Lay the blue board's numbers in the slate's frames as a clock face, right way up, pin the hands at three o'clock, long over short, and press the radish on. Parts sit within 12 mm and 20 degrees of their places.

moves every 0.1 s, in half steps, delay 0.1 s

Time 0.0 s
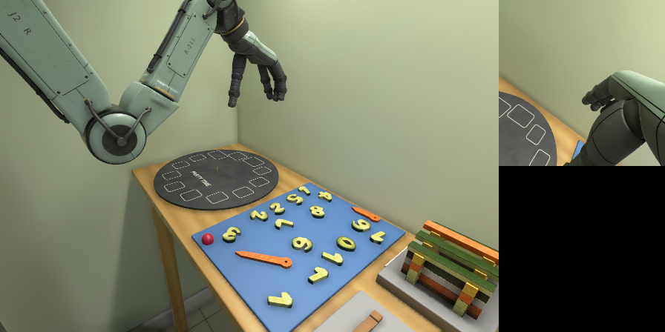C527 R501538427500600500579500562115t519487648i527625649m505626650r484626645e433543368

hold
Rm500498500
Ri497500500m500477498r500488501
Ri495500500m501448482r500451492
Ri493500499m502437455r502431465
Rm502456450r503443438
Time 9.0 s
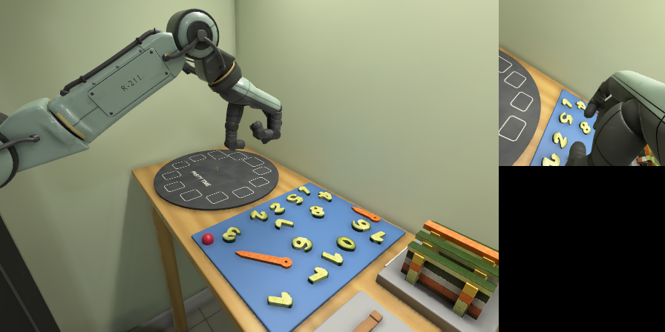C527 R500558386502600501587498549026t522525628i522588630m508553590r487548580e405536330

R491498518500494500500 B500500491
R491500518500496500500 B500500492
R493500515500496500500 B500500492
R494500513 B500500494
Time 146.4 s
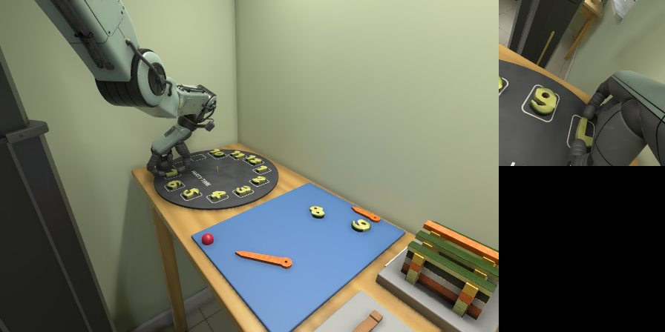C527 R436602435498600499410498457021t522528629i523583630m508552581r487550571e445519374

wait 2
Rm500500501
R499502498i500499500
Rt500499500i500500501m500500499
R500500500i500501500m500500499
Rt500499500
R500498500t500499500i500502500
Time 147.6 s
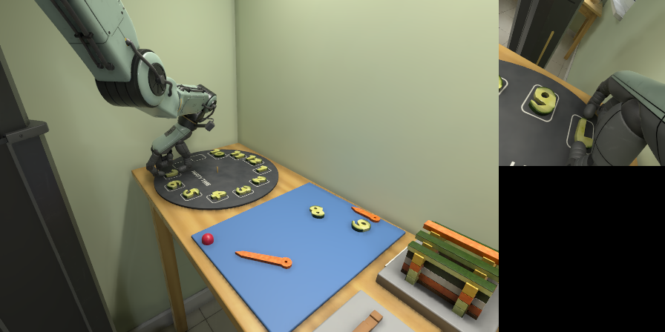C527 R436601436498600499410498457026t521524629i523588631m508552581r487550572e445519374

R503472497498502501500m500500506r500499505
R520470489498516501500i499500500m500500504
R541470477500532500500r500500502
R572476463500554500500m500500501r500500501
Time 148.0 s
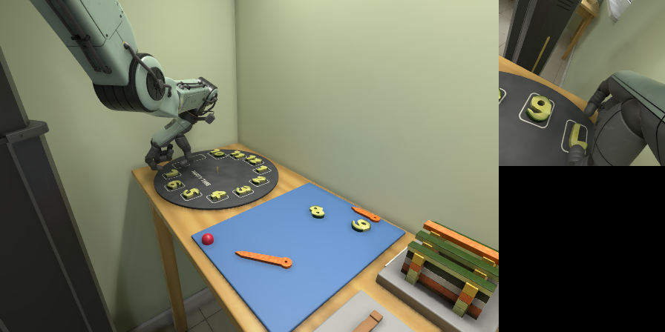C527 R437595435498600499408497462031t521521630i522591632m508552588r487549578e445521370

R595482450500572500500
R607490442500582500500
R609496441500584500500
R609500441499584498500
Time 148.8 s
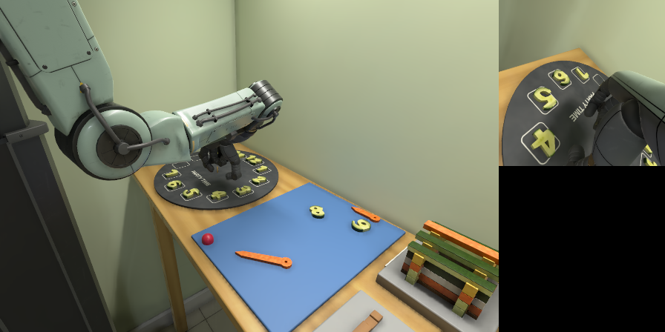C527 R480591412497600502427497569031t521521630i521591632m508552589r487549579e447534334

R611502443499586498500
R611502441497586497500
R611500441497586497500
R611500443499586496500
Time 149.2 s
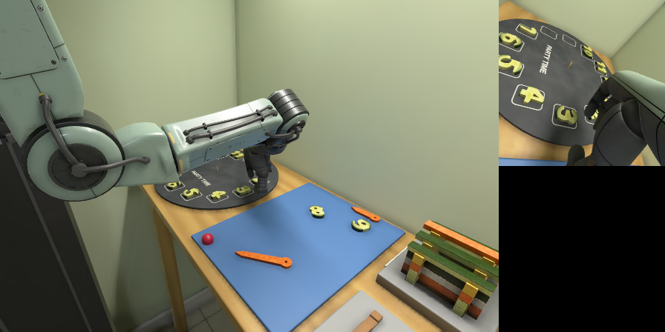C527 R505591400498600502484498599031t521521630i521591632m508552589r487549579e442535325

R613502442499586496500
R610502443499584496500
R608500444499582496500
R601500448499578496500
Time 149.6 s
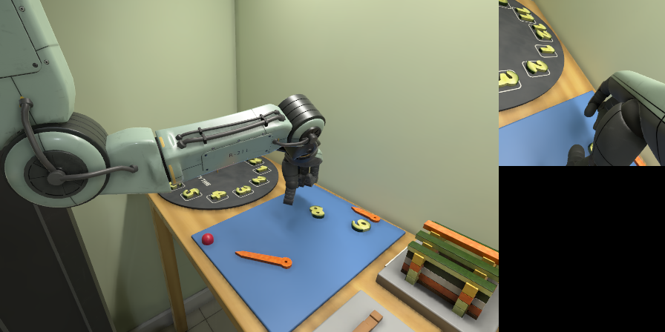C527 R529591387500600502546498589031t521521630i521591632m508552589r487549579e440535323

R594502453499572496500
R590506454497568497500
R588512455497566497500
R579518460499560496500
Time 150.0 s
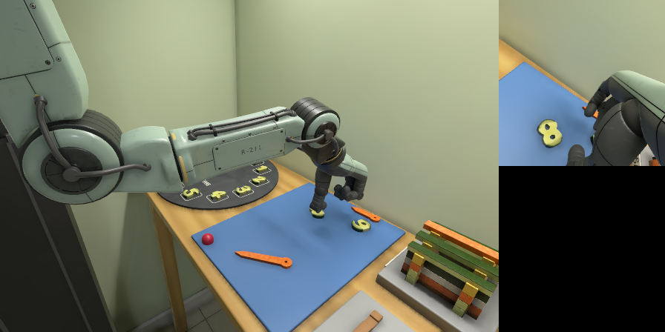C527 R550591376501600501586499551031t521521630i521591632m508552589r487549579e446535325

R558518472499544496500
R535514484497526499500
R514508493497512499500
hold
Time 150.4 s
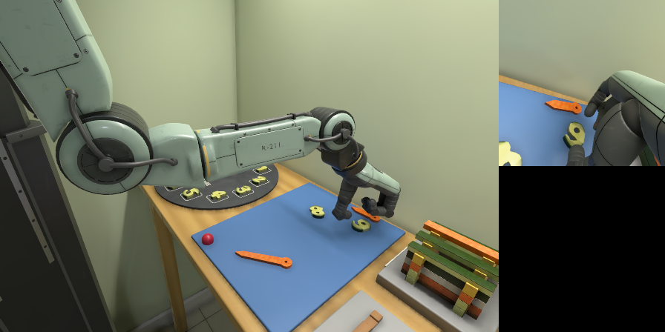C527 R562595370501600501598499519031t521521630i521591632m508552589r487549579e453533327

R499500498
hold
hold
R500520500500502500500
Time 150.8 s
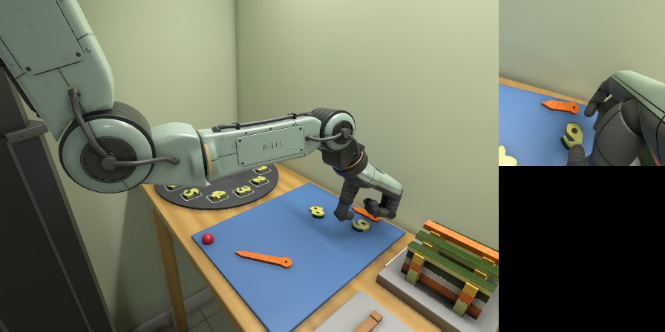C527 R563595369502600500598498518031t521521630i521591632m508552589r487549579e453533328

R500536500
R498536501
R500526500
R500514500
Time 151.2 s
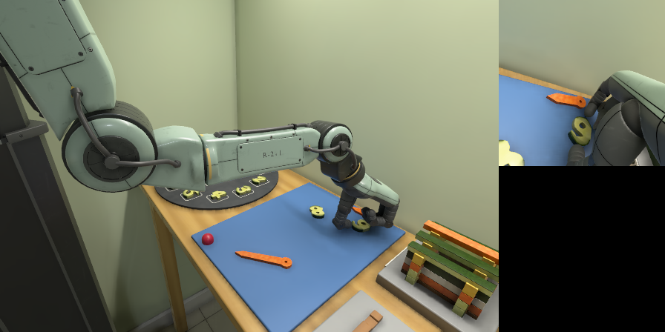C527 R563602369502600500599498517031t521521630i521591632m508552589r487549579e454533328

hold
R497504499500500500500t500500501
Ri500501501
Rt500502499i500499499
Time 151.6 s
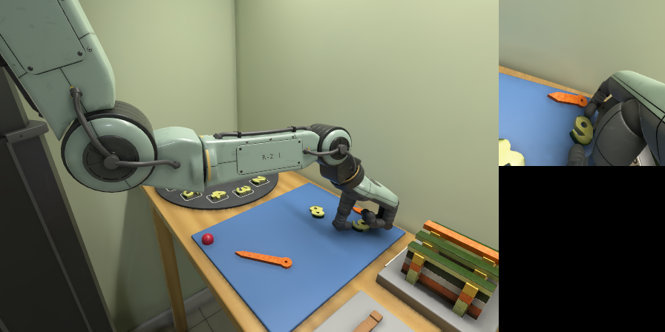C527 R563602369502600500599498517030t521522630i522590632m508552589r487549579e454533328

R500506500t501505499i501496499
R500508500
Ri501496499
Ri500495500
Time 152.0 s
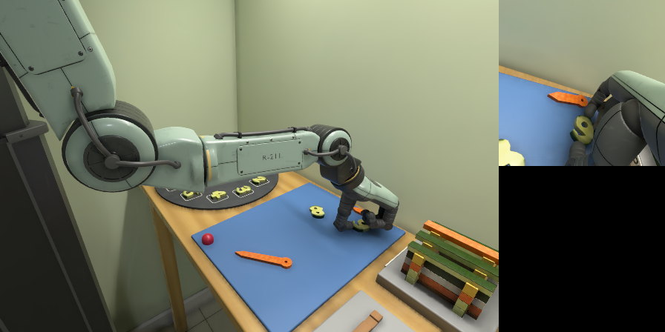C527 R563603369502600500599498517025t522526629i522588631m508552589r487549579e454533328

Rt500500499i500499500
Rt500502499i500498499m500500498r500500498
Rm500500496r500500496
Rt500503500i500498500
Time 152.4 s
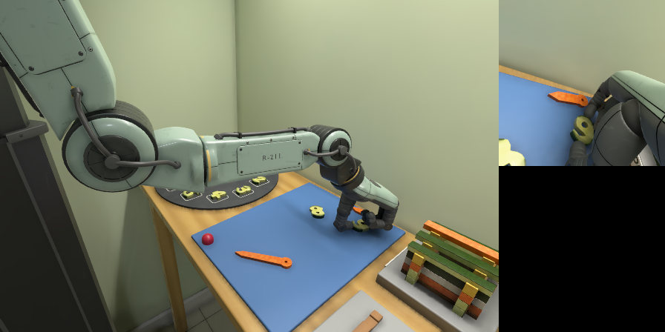C527 R563603369502600500599498517024t522526628i522586630m508552588r487549578e454533328

Ri500497500m500500496r500500497
Rm500500496r500500497
R499498498
R497492499t501503500m500501497r500501497
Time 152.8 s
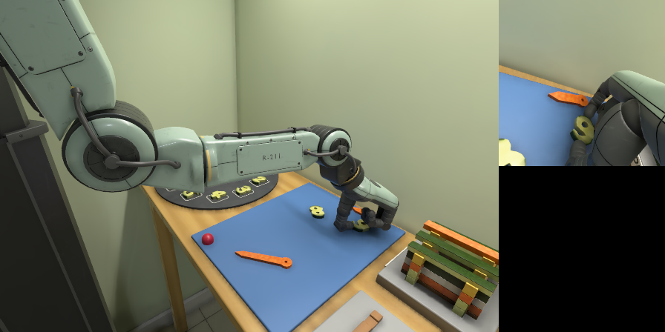C527 R563603369502600500599498517023t522527628i522586630m508552583r487549574e454533328

R500484500
R500476500t500502499r500501500
R500466500m500500501
R500464500
